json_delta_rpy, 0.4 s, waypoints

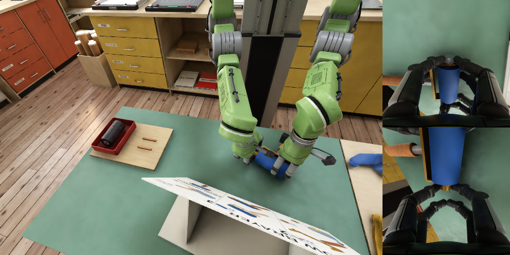R 456 -47 30, -39 24 -89, 79 -41 -45, 18, tips 19 -18 147, 18 16 147, -18 7 143, -18 -6 144. L 510 65 34, 0 0 -100, 84 -54 0, 13, tips 19 21 146, 18 -8 146, -18 -38 146, -18 35 146. Base. Camera 884 -123 603, -65 -20 -73, -21 97 -8

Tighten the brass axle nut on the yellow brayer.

{"right": {"position": {"x": -0.3, "y": 0.1, "z": -0.3}, "rotation": {"roll": 0.1, "pitch": 0.3, "yaw": 0.0}, "grip": 0.30, "thumb": {"thumb_x": 0.0, "thumb_y": -13.6, "thumb_z": -0.5}, "index": {"index_x": 0.0, "index_y": 13.0, "index_z": -0.7}, "middle": {"middle_x": 0.0, "middle_y": 16.6, "middle_z": 2.6}, "ring": {"ring_x": 0.0, "ring_y": -17.6, "ring_z": 2.6}}, "left": {"position": {"x": 0.0, "y": 0.0, "z": -1.4}, "rotation": {"roll": 0.2, "pitch": 0.0, "yaw": 0.0}, "grip": 0.00, "thumb": {"thumb_x": 0.4, "thumb_y": -28.0, "thumb_z": -13.7}, "index": {"index_x": -1.0, "index_y": 38.4, "index_z": -27.7}, "middle": {"middle_x": -1.0, "middle_y": 43.9, "middle_z": -16.7}, "ring": {"ring_x": -1.0, "ring_y": -44.8, "ring_z": -18.8}}}
